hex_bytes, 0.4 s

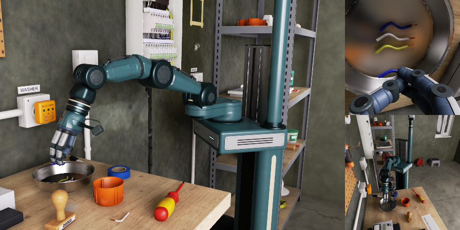R -285 285 822, -31 90 -30, -22 -37 -90, 0, tips 0 -1 121, 10 1 123, -10 1 122. Camera 352, 0 20 98, 100 -1 0

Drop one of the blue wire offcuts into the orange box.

AB991C6D57F37AC942FFF800800800800800800800800800
